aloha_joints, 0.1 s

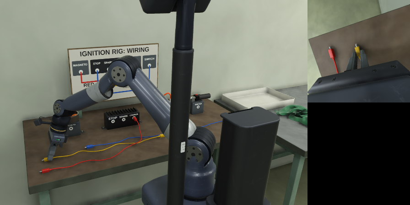R joints -43 54 65 20 48 -58, 469 459 18, 1 35 -94, 100 -1 0, 12. Torso joints 483. Base. Camera -664 527 688, 84 -41 -37, -43 -90 2
[-0.750, 0.942, 1.132, 0.347, 0.843, -1.012, 0.11, 0.483, 0.000, 0.000, 0.000]

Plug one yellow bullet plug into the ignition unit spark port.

[-0.747, 0.931, 1.134, 0.344, 0.852, -1.010, 0.00, 0.483, 0.000, 0.000, 0.000]
